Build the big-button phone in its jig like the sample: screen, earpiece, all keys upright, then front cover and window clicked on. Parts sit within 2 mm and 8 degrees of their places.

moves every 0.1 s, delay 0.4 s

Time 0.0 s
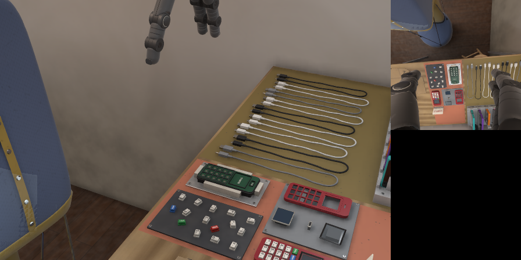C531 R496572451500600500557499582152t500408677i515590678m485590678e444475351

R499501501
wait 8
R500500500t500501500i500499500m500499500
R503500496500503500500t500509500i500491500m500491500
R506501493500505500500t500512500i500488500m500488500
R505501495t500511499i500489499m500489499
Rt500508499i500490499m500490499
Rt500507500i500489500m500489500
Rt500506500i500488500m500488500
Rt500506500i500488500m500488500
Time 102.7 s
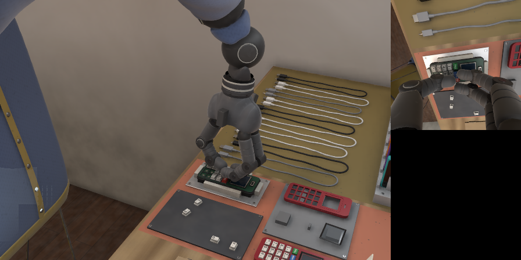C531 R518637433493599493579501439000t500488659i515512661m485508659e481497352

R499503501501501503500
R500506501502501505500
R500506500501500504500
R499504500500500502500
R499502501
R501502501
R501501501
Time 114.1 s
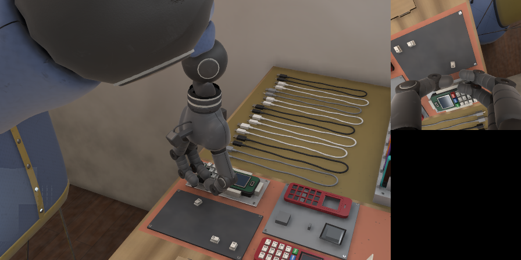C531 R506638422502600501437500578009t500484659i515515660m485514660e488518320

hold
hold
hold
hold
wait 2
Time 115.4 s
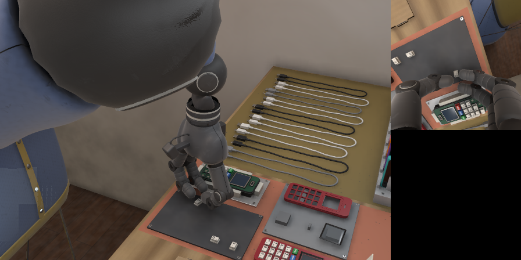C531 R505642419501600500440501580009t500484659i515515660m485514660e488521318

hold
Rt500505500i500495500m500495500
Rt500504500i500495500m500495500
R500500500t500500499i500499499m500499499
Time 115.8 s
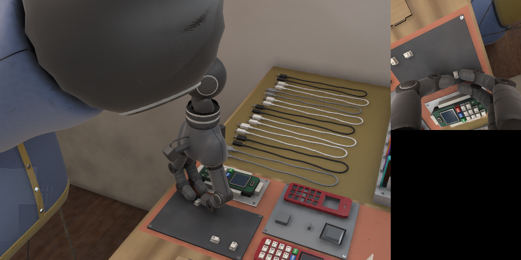C531 R505643419501600500440501580008t500484659i515515660m485514660e489522318

R500498500t500501498i500498498
R499496501t500503498i500496498m500499499
R499492501
R500490502t500503499
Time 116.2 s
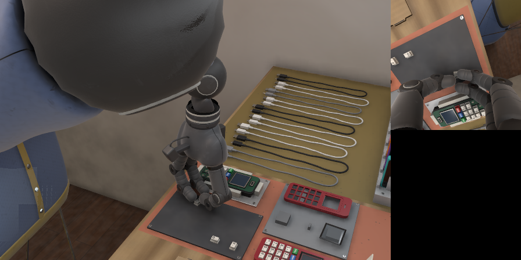C531 R505643419501600500440501580000t500488660i515511662m485508660e489522318

R502486507500497498500
R503485515500494497500e496486511
R505488524501490495500e499486518
R507494529501488493500e502490522
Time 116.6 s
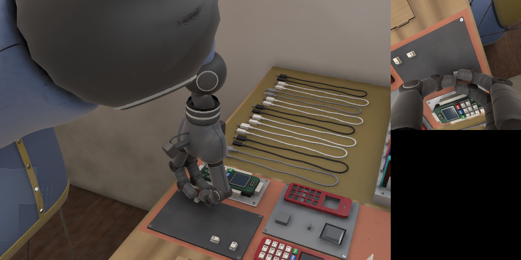C531 R505640419501600500440501580000t500489659i515511661m485507659e488521318

R508500530501488493500e505495522
R507504527502489494500e506500519
R505505520502491495500
R503506513501494496500
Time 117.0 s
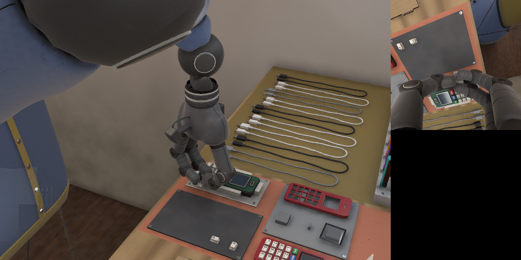C531 R507635426506600501432503573000t500489659i515511662m485507659e487516322

R501504507501497498500
hold
hold
hold
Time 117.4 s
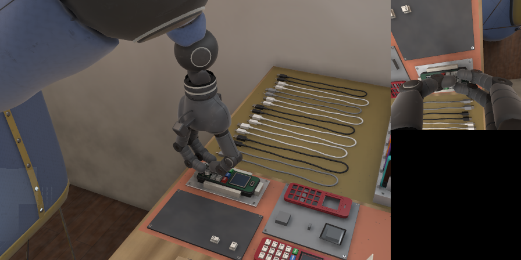C531 R510636435513599504423508563000t500489659i515511662m485507659e489515330

hold
hold
Rt500502499i500495497
hold
hold
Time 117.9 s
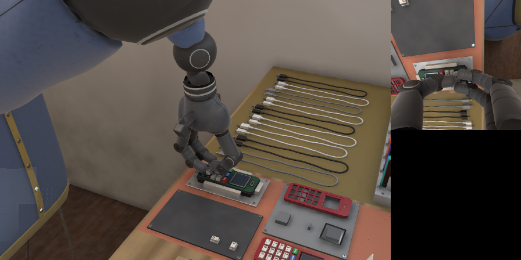C531 R511637437514599505422508562000t500489659i515511662m485507659e490515331

R500504501502500504500
R500507500503500508500
R500507500503500507500
R499504501
R498502501
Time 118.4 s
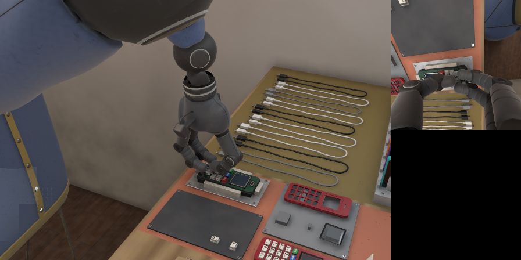C531 R510637436514599505422508562000t500488659i515511661m485507659e490515331

R498501500
R498501500
Rt500501499i500496498
Rt500501500i500499499
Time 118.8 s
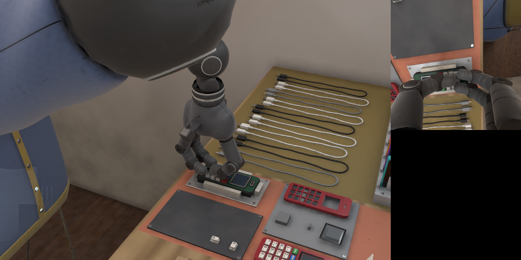C531 R510639437506599509421500562000t500488659i515511661m485507659e491520327

Rt500499500i500501500m500501500
Rt500498500i500503500m500503500
Rt500496500i500504500m500504500
Rt500495500i500504500m500504500
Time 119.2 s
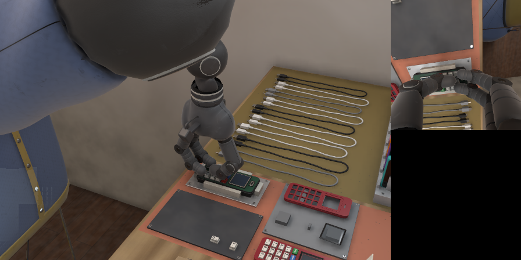C531 R510639436506599508421500562000t500488659i515511661m485507659e491520327

Rm500503500
Rt500497500
hold
hold
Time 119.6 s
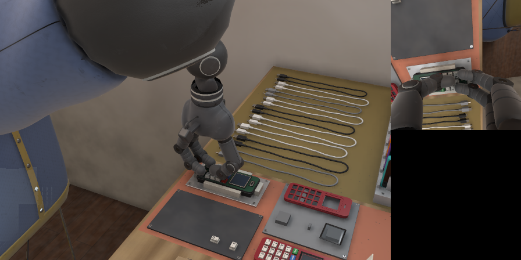C531 R510639436506599508421500562002t500487659i515513661m485509659e491520327

Rt500499501
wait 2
R499497501
R499494499500498500500
R499493492499491500500t500501500m500502500
R499495484499482501500i500499499
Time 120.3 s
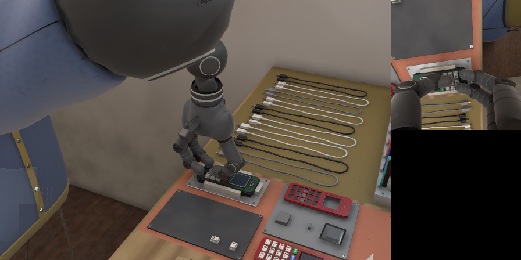C531 R510639436506599508421500562009t500482659i515516661m485512659e491520327

R500497473498471501500t500502499m500502501e486491479
R500498465497463501500e483488475
R499499460497458500500e481486475
R499500460497456500500e481487476
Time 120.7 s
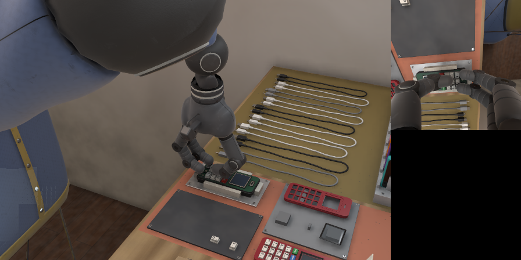C531 R510636434506600508416500555009t500482659i515516661m485513659e490519326

R500501459497456500500e480486479
R499500460497456499500
R499501461497457499500
R499505464497460498500
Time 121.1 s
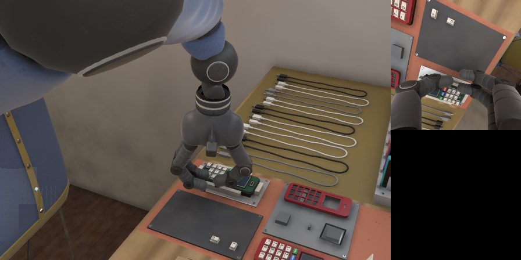C531 R510635419501600506400501504008t500484659i515515660m485514660e484514316

R499510470497466499500e488493488
R499513478498475499500
R499512488499485499500
R499508495499493499500
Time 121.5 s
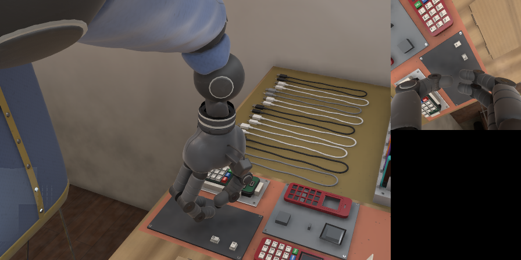C531 R510636402499600503416501445008t500484659i515515660m485514660e475509306

hold
hold
hold
hold
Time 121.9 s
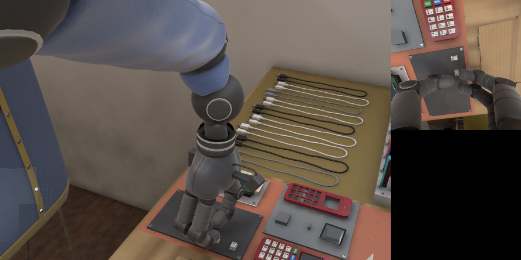C531 R509640394501600501438501422008t500484659i515515660m485514660e472509302

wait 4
R499503501
R499506501
R500507501
R500506501t500504500i500495500m500496500
Rt500505500m500495500
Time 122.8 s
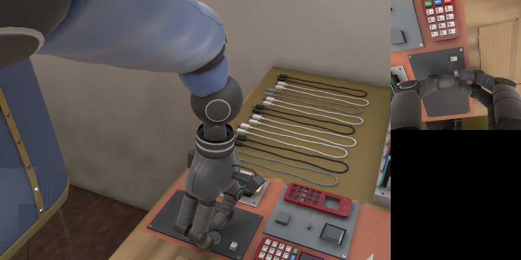C531 R509641394501600500438501421008t500484659i515515660m485514660e472508302

R499502501i500495500m500495500
Rt500504500i500495500m500495500
Rt500500499i500499499m500500499
R500498501t500501498i500498498m500500499
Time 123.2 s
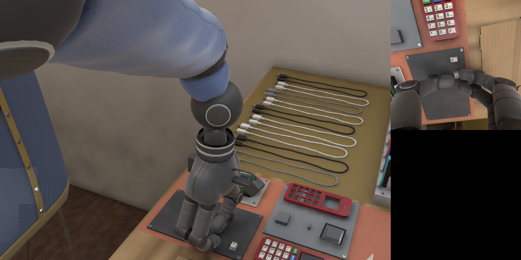C531 R510643394501600500438501421007t500485659i515514660m485514660e473510302

R500495501
R499492501t500503499i500496498m500498500
R499490502500501500500
R500486510501509501500
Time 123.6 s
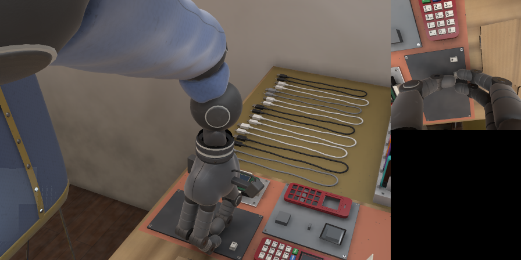C531 R509643394501600500438501421000t500488659i515511662m485508660e473510302

R500485520502518501500t500502499e501495508
R500488532502529500500
R499493541503537500500
R499497546504542500500
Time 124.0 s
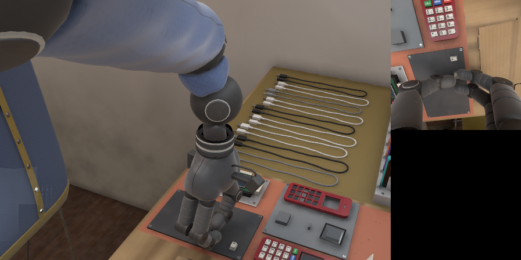C531 R509640394501600500438501422000t500488659i515511661m485508660e472509302

R499500546504542499500e520511522
R499501546504543498500e519509527
R499501546504543497500e519508530
R499501545504542497500e518507533
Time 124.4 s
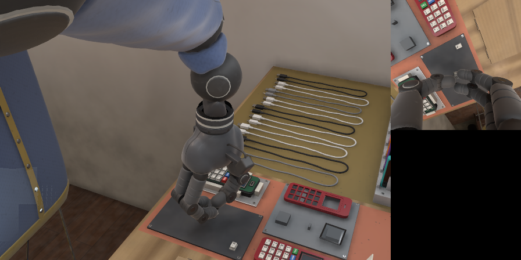C531 R509635405501600503413503450000t500488659i515511661m485507659e475508307

R499503543503539497500e518505538
R499505538502535497500e516505538
R499506529502526497500e512504531
R499506519501517498500
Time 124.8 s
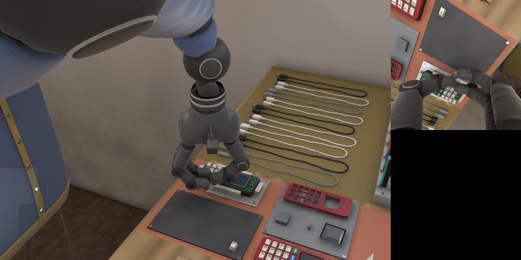C531 R509634424507600507401506509000t500488659i515511661m485507659e483512318

R500504509501509499500
R499502503
hold
hold
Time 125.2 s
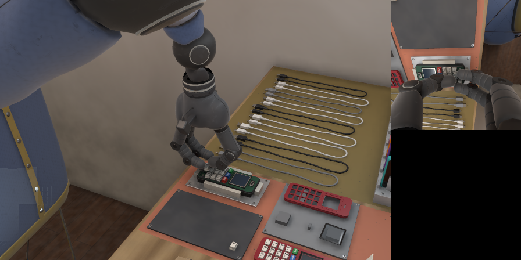C531 R509636439513599505417508555000t500488659i515511661m485507659e490514334

hold
hold
hold
hold
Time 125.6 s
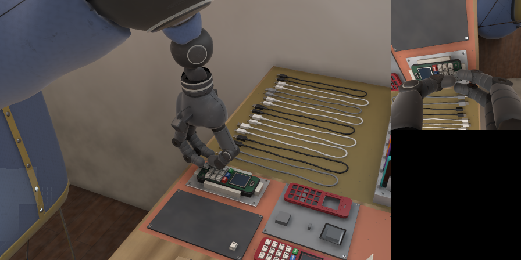C531 R509637442515599505422509562000t500488659i515511661m485507659e491515336

hold
R499504501
R499507500
R499507500
R499504500
hold
R498501500
R498501500
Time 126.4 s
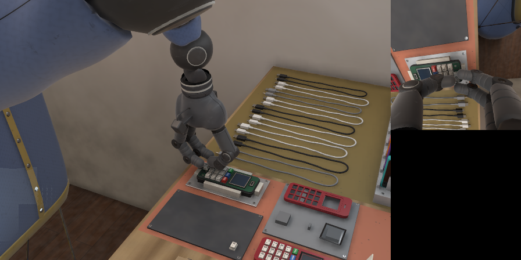C531 R509638442515599505422508562000t500488659i515511661m485507659e491516336

Ri500497498
Rt500501500i500499500
Rt500499500i500501500m500501500
Rt500497500i500502500m500503500
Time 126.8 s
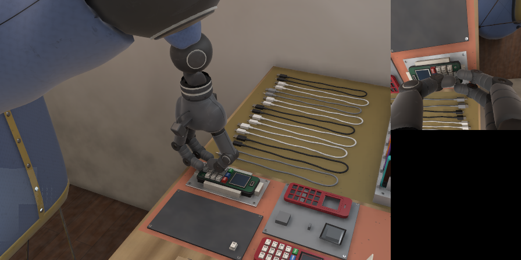C531 R509639441515599505422508562000t500488659i515511661m485507659e491516336

Rt500496500i500504500m500504500
R499501501t500496500i500504500m500504500
Rt500497500
hold
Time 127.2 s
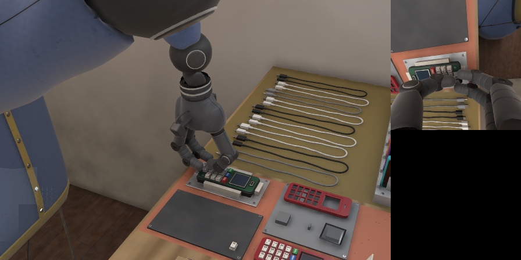C531 R509639441515599505422509562000t500488659i515511661m485507659e491516336

Rt500498500
hold
hold
Rt500500501
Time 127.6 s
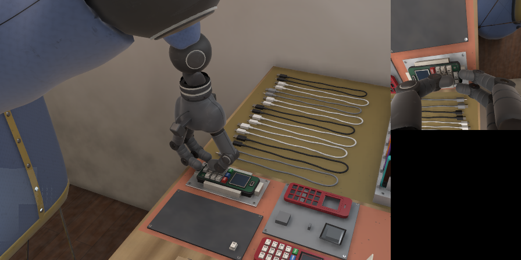C531 R509639441515599505422509562007t500484659i515515661m485511659e491516336

hold
R499500500
R499497500
R500493499
R502493492499501500500t500501499m500502500
R504495481i500499499m500503500
R506497468498500501500
R509498457498499502500e486497464
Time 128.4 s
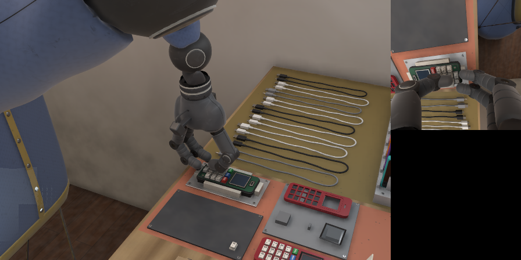C531 R509638441515599505422509562008t500483659i515516661m485512660e491516336

R511499449498500503500e484498459
R512500443497500503500e482499456
R512500441497500503500e481500457
R512501443497500503500
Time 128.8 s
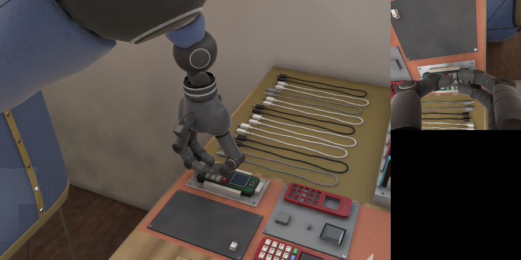C531 R511636431514599503422509562009t500483658i515515660m485514660e489515329

R511504450497500502500
R509509459497500502500
R506512471
R504513482
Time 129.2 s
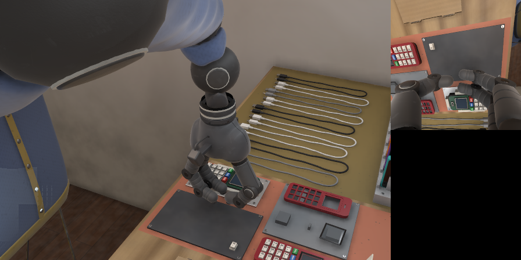C531 R516636407510600500421507561009t500483658i515515660m485515660e481514311

R501509492
R500504499499500500500
hold
hold
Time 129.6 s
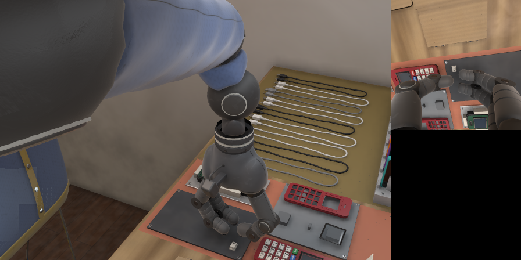C531 R520639391507600498421507561009t500483658i515515660m485515660e477517299

hold
hold
hold
hold
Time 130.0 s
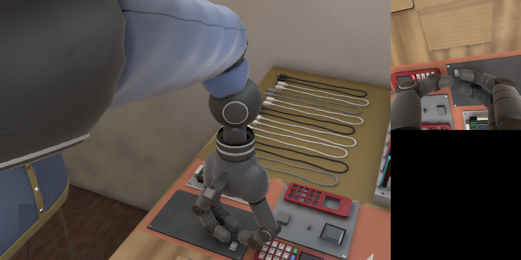C531 R520641390507600497421507561009t500483658i515515660m485515660e477518298

hold
R499503501
R499506501
R499507501e502501502
R500506501
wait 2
Rt500504500i500496500m500496500
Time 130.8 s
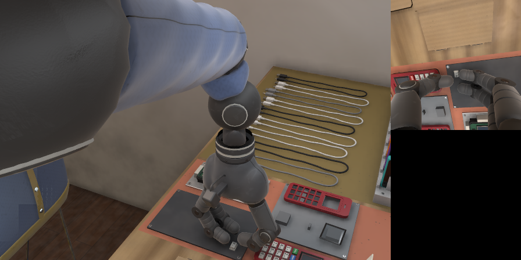C531 R520642390507600497421507561009t500483658i515515660m485515660e477519298

Rt500505500i500495500
Rt500505500i500495500m500496500
Rt500504500i500495500m500496500
Rt500499500i500499500m500496501
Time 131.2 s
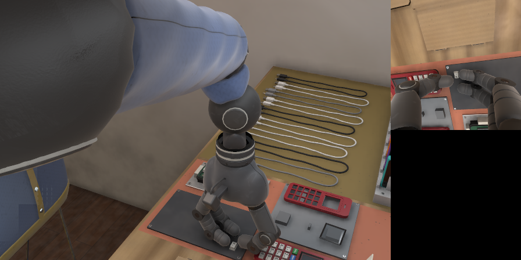C531 R520643390507600497421507561009t500484658i515515660m485514660e478519299

R499499501t500500499i500498499m500500499
R499496501t500501498i500498498m500501499
R499492501t500503498i500497498m500500499
R499489502t500503499
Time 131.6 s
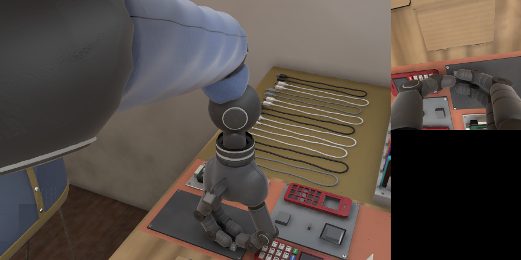C531 R520643390507600497421507561000t500488659i515511661m485510660e478519299

R498487510
R495485520500500499500
R491488533501500497500
R489493542501500496500e509491528
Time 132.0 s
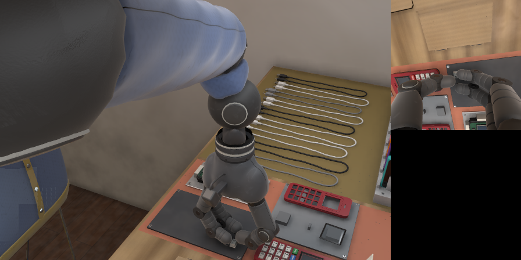C531 R520640390507600497421507561000t500488658i515511661m485509659e477518298

R487498550501500496500e514492536
R485500554501500496500e516494541
R484501556502500495500e517496543
R485501555502500495500e515497544
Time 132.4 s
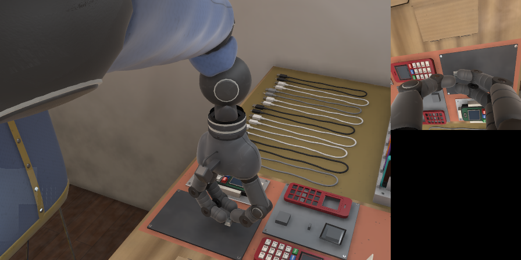C531 R517635400510600498422509561000t500488659i515511661m485508659e477514303

R487502549502500496500e513499540
R489505540502500497500e511501533
R492506528
R495506518501500498500
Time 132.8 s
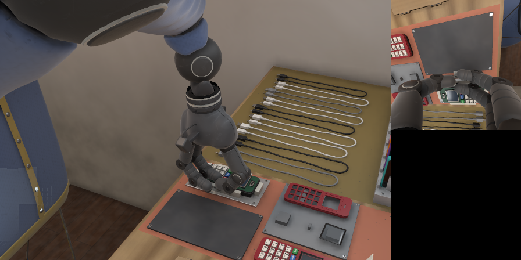C531 R512635422516599499422513562000t500488659i515511661m485508659e483511320

R497504509
hold
hold
hold
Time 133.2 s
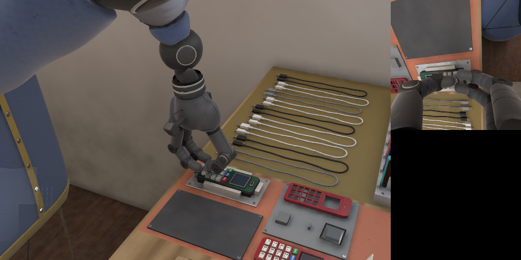C531 R508636436520598501423515562000t500488659i515511661m485508659e488511335

hold
hold
hold
hold
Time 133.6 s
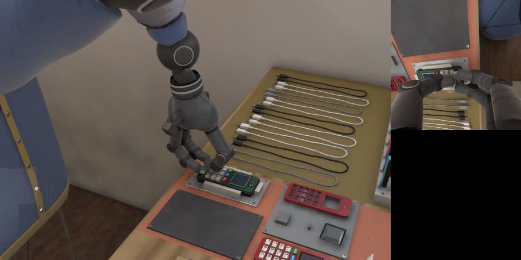C531 R507637438521598501423516562000t500488659i515511661m485508659e489511338

hold
R500504501500499501500
R500506501500499502500
R500506501500499502500
R499504501
R498503500
R497502499
hold
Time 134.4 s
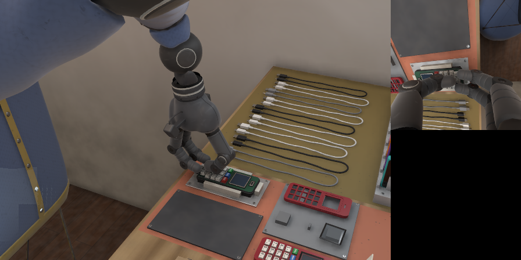C531 R508638438519598502422514561000t500488659i515511661m485508659e489513337

Rt500501499
Rt500501500i500499500
Rt500499500i500501500m500501500
Rt500498500i500503500m500503500
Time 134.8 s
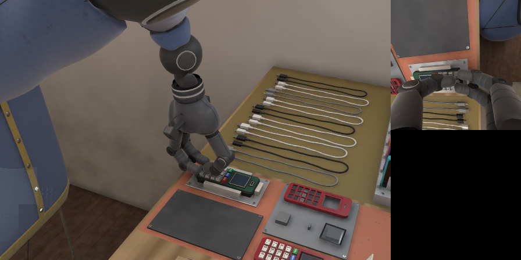C531 R507639438519598502422514561000t500488659i515511661m485508659e490513337

Rt500496500i500504500m500504500
Rm500504501
Rm500503501
Ri500500499m500502501
